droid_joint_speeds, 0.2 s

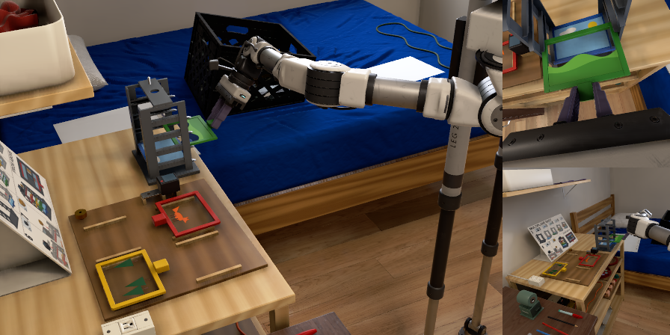R joints 51 95 102 63 120 87 -97, 463 -689 92, 61 -20 -77, -33 -94 -2, 23. Torso joints 603. Base. Camera 1382 549 878, -55 -65 -52, -74 67 -5

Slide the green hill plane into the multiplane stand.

[0.04, -0.05, 0.00, -0.44, -0.01, -0.21, 0.33, 1.00, 0.000, 0.000, 0.000, 0.00]
